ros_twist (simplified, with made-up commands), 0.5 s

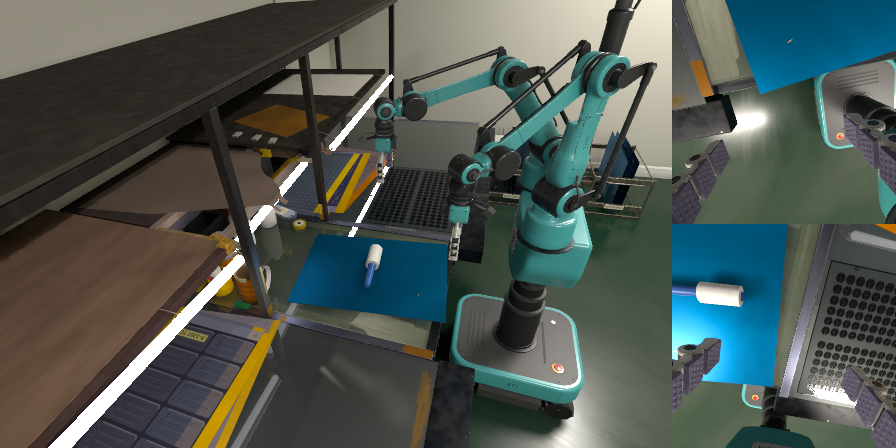R 601 85 311, 0 0 -100, 0 -100 0, 116. L 303 409 275, 0 0 -100, 2 -100 0, 112. Camera 267 1329 1013, 34 -74 -58, -93 -35 -9

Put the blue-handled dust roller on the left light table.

right_twist: {linear: {x: -0.052, y: -0.203, z: -0.001}, angular: {x: 0.00, y: 0.00, z: 0.00}}
right_gripper: {position: 0.116}
left_twist: {linear: {x: 0.116, y: -0.079, z: -0.052}, angular: {x: 0.16, y: -0.14, z: 0.61}}
left_gripper: {position: 0.108}
